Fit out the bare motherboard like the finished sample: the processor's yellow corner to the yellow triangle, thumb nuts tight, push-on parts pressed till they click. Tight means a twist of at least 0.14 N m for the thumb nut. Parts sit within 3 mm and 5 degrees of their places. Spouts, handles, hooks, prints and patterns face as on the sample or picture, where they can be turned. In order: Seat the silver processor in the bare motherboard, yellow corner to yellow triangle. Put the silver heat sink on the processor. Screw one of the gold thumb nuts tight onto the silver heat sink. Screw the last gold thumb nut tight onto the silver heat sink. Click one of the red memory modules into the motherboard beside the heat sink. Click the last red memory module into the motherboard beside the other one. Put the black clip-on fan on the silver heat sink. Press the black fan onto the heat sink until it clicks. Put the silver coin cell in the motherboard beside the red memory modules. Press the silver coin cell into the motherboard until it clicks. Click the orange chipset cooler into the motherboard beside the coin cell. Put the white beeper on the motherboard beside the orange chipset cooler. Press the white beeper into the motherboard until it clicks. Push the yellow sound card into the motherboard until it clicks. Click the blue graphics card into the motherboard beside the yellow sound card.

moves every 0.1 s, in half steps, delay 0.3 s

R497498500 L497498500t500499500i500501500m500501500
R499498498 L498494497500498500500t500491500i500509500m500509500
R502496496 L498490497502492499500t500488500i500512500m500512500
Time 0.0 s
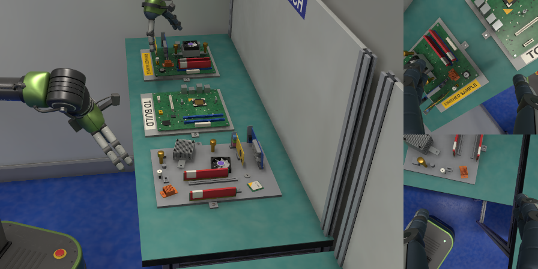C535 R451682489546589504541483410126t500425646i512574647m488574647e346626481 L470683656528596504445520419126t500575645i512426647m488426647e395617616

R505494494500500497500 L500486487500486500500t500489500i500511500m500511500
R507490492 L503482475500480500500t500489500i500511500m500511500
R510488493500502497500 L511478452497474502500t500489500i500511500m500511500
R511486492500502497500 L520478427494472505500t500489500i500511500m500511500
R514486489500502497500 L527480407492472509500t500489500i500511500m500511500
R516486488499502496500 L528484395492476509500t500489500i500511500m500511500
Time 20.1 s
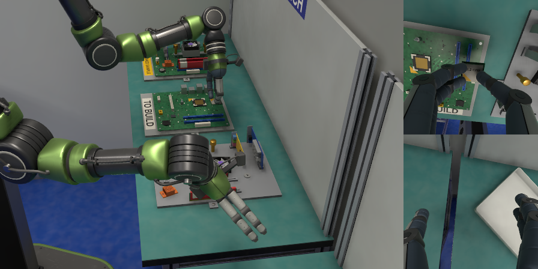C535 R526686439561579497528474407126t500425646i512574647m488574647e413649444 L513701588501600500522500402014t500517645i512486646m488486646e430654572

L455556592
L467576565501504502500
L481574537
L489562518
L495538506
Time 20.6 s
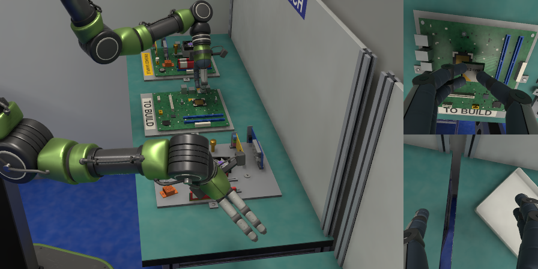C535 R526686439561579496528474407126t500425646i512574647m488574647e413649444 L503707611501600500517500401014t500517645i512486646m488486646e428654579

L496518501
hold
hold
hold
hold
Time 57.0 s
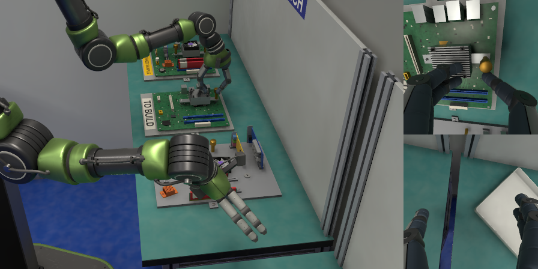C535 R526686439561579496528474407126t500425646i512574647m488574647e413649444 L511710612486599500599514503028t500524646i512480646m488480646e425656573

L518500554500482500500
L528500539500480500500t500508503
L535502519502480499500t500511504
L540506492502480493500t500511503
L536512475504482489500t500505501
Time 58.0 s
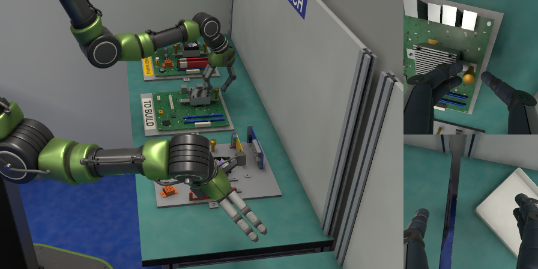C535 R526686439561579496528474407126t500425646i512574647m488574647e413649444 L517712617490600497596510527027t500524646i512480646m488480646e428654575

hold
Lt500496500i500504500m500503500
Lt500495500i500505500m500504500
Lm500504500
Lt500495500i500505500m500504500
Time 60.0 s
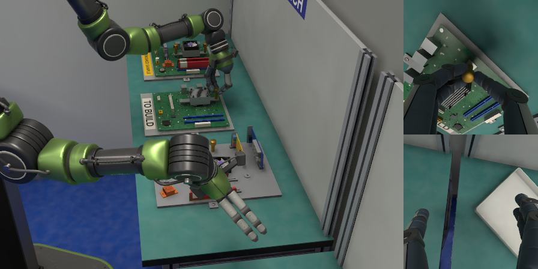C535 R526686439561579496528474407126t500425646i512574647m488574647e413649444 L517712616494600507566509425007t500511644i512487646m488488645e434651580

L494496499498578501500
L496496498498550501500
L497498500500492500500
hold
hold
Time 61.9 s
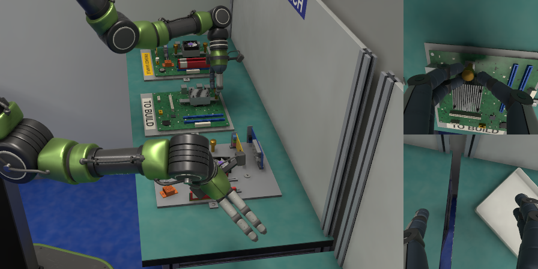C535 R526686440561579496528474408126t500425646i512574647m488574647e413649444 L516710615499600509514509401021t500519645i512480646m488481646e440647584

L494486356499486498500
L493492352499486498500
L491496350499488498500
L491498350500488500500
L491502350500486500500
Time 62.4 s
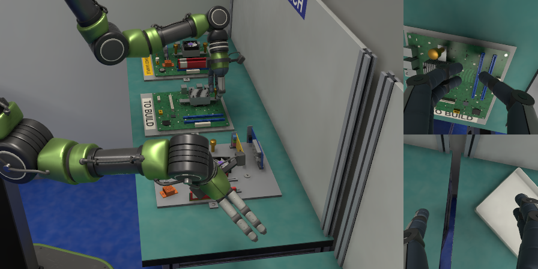C535 R526686439561579496528474407126t500425646i512574647m488574647e413649444 L516705599498600509524509403024t500521645i512480646m488479647e433653574

L491508353499486498500
L493516362499484498500
L492524378497484500500
L495530408497486500500
L495534438497490500500
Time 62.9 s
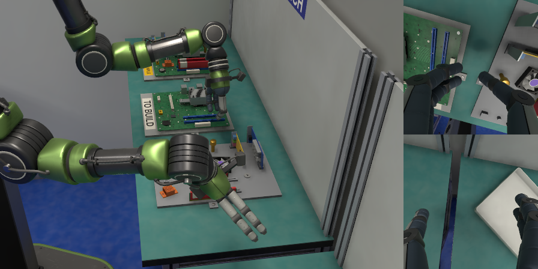C535 R526686439561579496528474407126t500425646i512574647m488574647e413649444 L515705566497600509533510406024t500521645i512480646m488479647e425656564

L496526468
hold
hold
L499500498
hold
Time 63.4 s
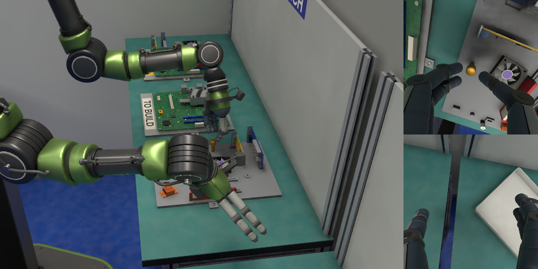C535 R526686439561579496528474407126t500425646i512574647m488574647e413649444 L514710548496600508541509409024t500521645i512480646m488479647e422657560

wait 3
L498498501
hold
hold
L496512501
L493524500502500499500
L491532502
L493532500
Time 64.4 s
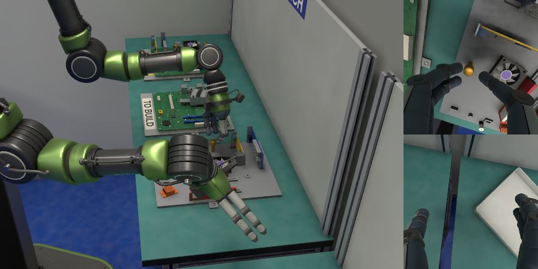C535 R526686439561579496528474407126t500425646i512574647m488574647e413649444 L514711548497600507541508409024t500521645i512480646m488479647e422657560

L496524501
hold
hold
hold
hold
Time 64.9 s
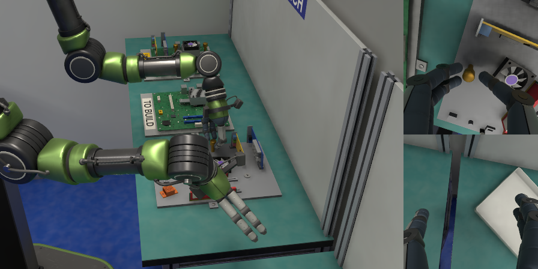C535 R526686439561579496528474407126t500425646i512574647m488574647e413649444 L513717548497600508542509409024t500521645i512480646m488479647e421658559

Lt500496500i500503500m500504500
L497498500500502500500t500495500i500504500m500505500
Lt500495500m500505500
Lt500495500i500504500m500505500
Lt500495500i500504500m500505500
Lt500495500i500504500m500505500
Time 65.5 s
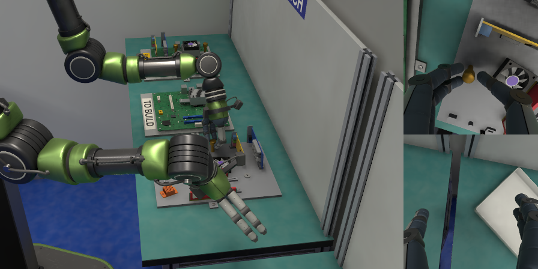C535 R526686439561579496528474407126t500425646i512574647m488574647e413649444 L513717548497600508541509409018t500517645i512482646m488483647e421658560

Lt500501500i500504501m500500499
Li500501500m500500499
Lt500491496i500505498m500508497
Lt500482493i500509496m500513496
L497486500500498500500t500483493i500509496m500513496
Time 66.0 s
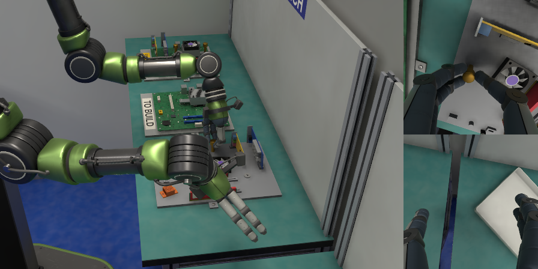C535 R526686439561579496528474407126t500425646i512574647m488574647e413649444 L513717548497600508541509409012t500515646i512486647m488485647e421658560

L498472501500494500500i500510496
L497464502500484500500m500514495
L496462505500472500500
L493462513500462500500
L490460523500456500500
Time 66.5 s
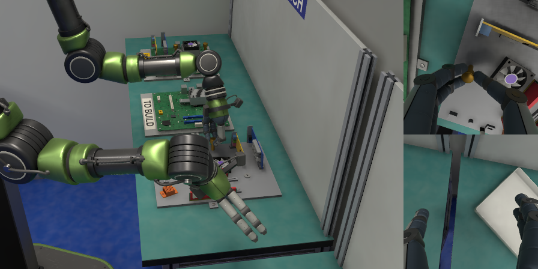C535 R526686439561579496528474407126t500425646i512574647m488574647e413649444 L513715548497600508542509410008t500512645i512487646m488486647e421658560

L485462534500452500500
L482466542500450500500
L476472554500450500500
L471474565502450499500
L468478577502450499500
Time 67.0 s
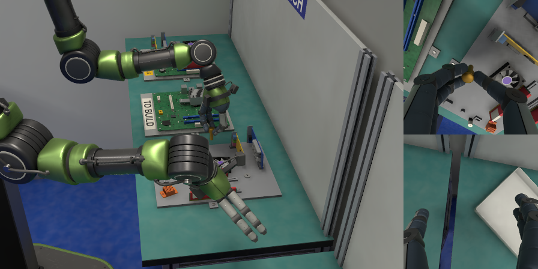C535 R526686439561579496528474407126t500425646i512574647m488574647e413649444 L512708552494600507565509425008t500512645i512487646m488486647e418658560

L464482585502450499500
L460488599500450500500
L456492607500450500500
L455494610500450500500
L454496608501450502500t500485493i500512495m500515494
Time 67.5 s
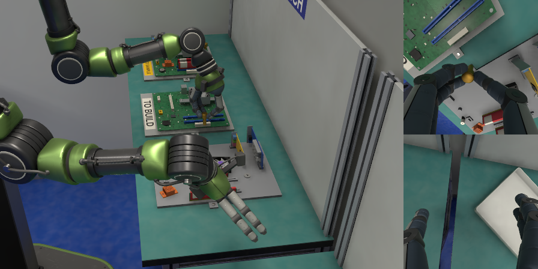C535 R526686439561579497528474407126t500425646i512574647m488574647e413649444 L506703566493600505587508451008t500512645i512487646m488486647e411659561

L452498612503452500500t500486494i500511495
L450502616503452500500t500484492i500513494m500516493
L453504614502450499500t500482491i500514494m500518493
L456506604502450499500t500481490i500515493m500518492
L461508590500450500500
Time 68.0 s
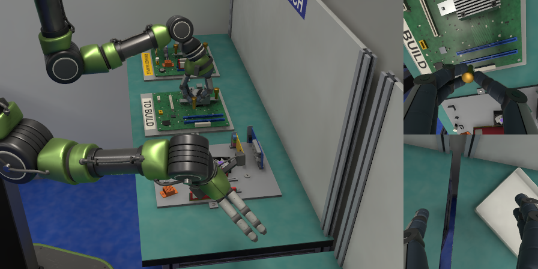C535 R526686439561579497528474407126t500425646i512574647m488574647e413649444 L497703588492600501598509483008t500512645i512487646m488486647e405660561

L465510577503450500500t500481491
L475512559501454502500t500484492i500513494m500516493
L481512545503458500500t500486494i500511495m500515494
L486514531502468499500t500487495i500510496m500514495
L490514520502478499500
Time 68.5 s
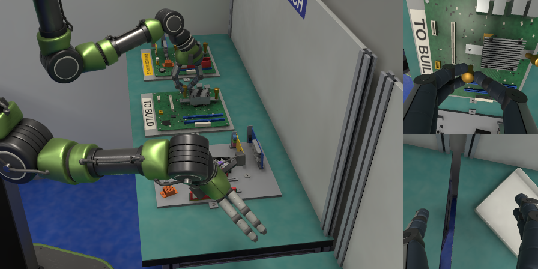C535 R526686439561579496528474407126t500425646i512574647m488574647e413649444 L490704606492600499599508515007t500511645i512488646m488486647e403660562

L493512510m500513495
L495506504500494500500
hold
hold
hold
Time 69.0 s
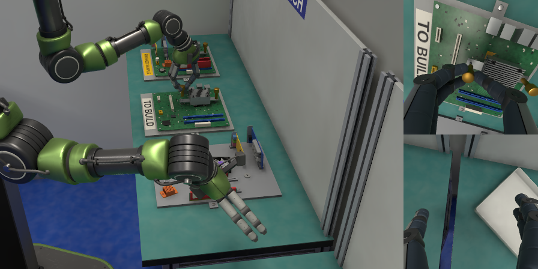C535 R526686439561579496528474407126t500425646i512574647m488574647e413649444 L488707613492600498593508536008t500512645i512488646m488486647e403660562

L497504500
L497508500497500500500
L497510500
L499512498
L499514498
L499516498
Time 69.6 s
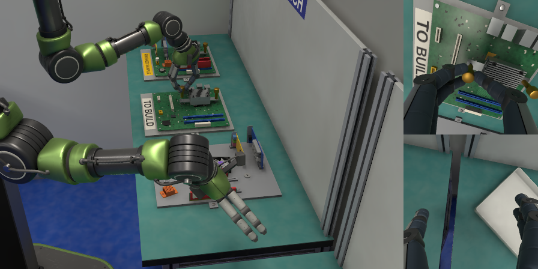C535 R526686439561579496528474407126t500425646i512574647m488574647e413649444 L488708613492600497593508536008t500512645i512488646m488486647e403660562

hold
hold
L497502500500500500500t500486493m500514494
Lt500487494
Lt500486494
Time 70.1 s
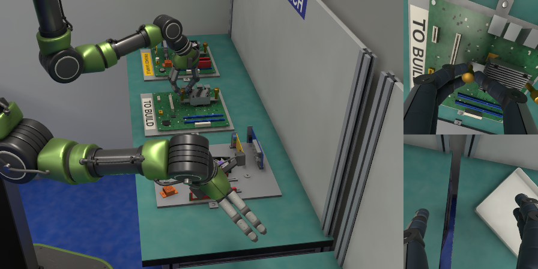C535 R526686439561579496528474407126t500425646i512574647m488574647e413649444 L488711613492600496593509536008t500512645i512488646m488486647e403660562

Lt500484493i500512495m500516494
L498500501500502500500t500481491i500515494m500518493
L499500498500518500500
L499500498500538500500m500518492
L499502498500566500500
L499502496500590500500
L499500496500608500500
L499500496500616500500
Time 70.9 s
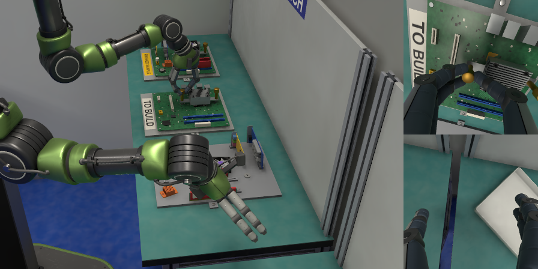C535 R526686439561579496528474407126t500425646i512574647m488574647e413649444 L488711612492600497595509529007t500512645i512488646m488486647e403660562

L498500494499618498500
L496500495497618500500
L496500495497618500500
L496500495498616501500
L495500496499602498500
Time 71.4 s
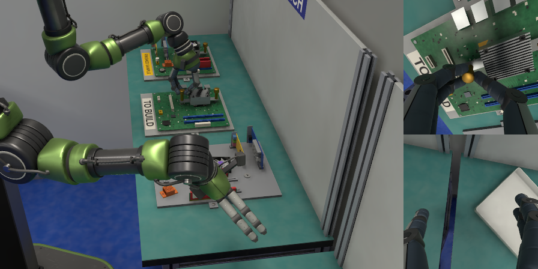C535 R526686439561579496528474407126t500425646i512574647m488574647e413649444 L488711612491599504592510462007t500512645i512488646m488487646e407660565

L496500498497580500500
L497500500497552500500
hold
L499500498500512500500
hold
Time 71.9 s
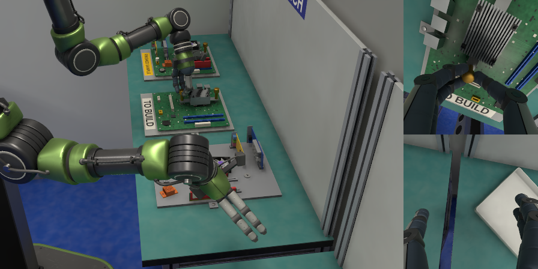C535 R526686439561579496528474407126t500425646i512574647m488574647e413649444 L487711611495600508543510410007t500512645i512488646m488487646e413658570

hold
hold
Lt500490496i500507497m500509497
Lt500501500i500501500m500501500
Lt500502500i500499500m500499500
Lt500503500i500498500m500498500
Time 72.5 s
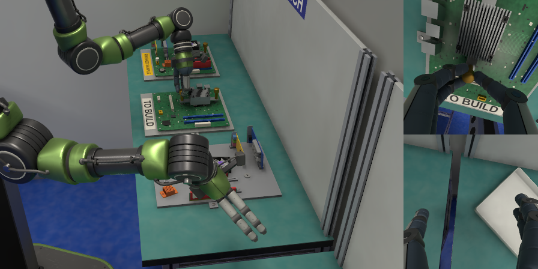C535 R526686439561579496528474407126t500425646i512574647m488574647e413649444 L487711611496600508532509406009t500513645i512487646m488486647e415658571

Lt500503500i500496500m500497500
L497500502t500507500i500493500m500494500
L490492513506500501500i500492500m500494499
L479484526511500502500i500496500
L464484525511494502500m500499500
L452488519506488501500
L455494517503484500500i500500501
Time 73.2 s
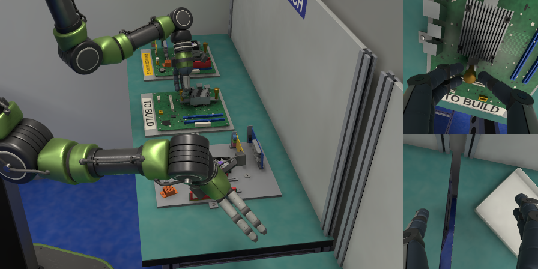C535 R526686439561579496528474407126t500425646i512574647m488574647e413649444 L487711612496599510532511406024t500520645i512480646m488480646e415658571

L472496519502482499500t500492499
L501498522500480500500t500492498
L527498519500480500500t500494499
L547498515500480500500t500498500
L560498509502480499500
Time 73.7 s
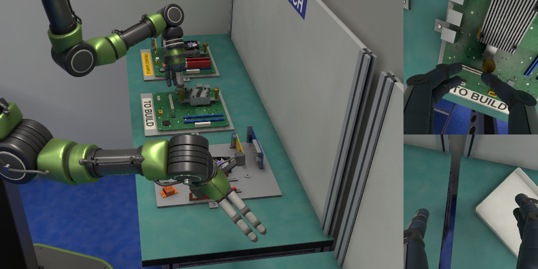C535 R526686439561579497528474407126t500425646i512574647m488574647e413649444 L480710616495599513539514409028t500524646i512479647m488479647e411659569

L548500496500480500500t500508502
L525502483500480500500t500510503
L492500473500480500500t500509502
L465498471502480499500t500503501
L447496473502480499500
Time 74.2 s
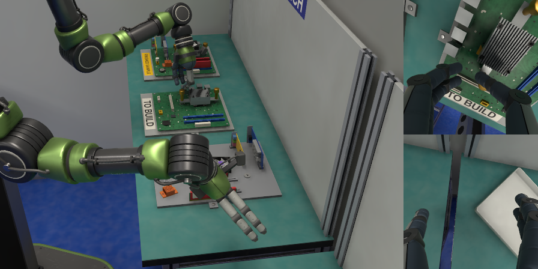C535 R526686440561579496528474408126t500425646i512574647m488574647e413649444 L488710618492599512552514416021t500518645i512479647m488479647e416658573

L439498479500480500500t500498500
L446500491500482500500t500493499
L465502507500482500500t500491498
L494500522500480500500t500491498
L519500528500480500500
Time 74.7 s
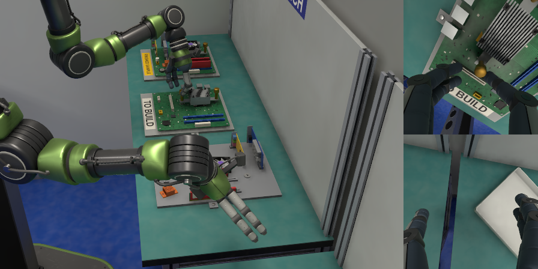C535 R526686439561579496528474407126t500425646i512574647m488574647e413649444 L482709613491599511563514423032t500528647i512479647m488479647e409659568

L539498528500480500500t500498499
L552498526502480499500
L546502510500480500500t500507502
L530502493500480500500t500510503
L501500474500482500500t500510503
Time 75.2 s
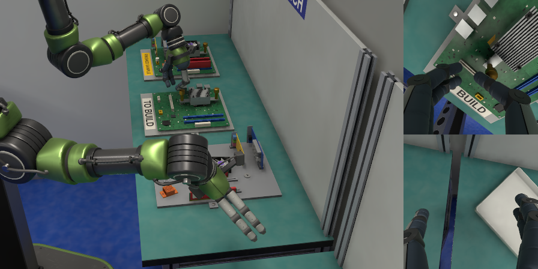C535 R525686439561579497528474407126t500425646i512574647m488574647e413649444 L481709617490599510571514431017t500513643i512479647m488479647e409659568

L476496463502482499500t500505501
L457496460502482499500t500501500
L449498463500480500500
L452500476498480501500t500494499
L465502497500480500500t500491499
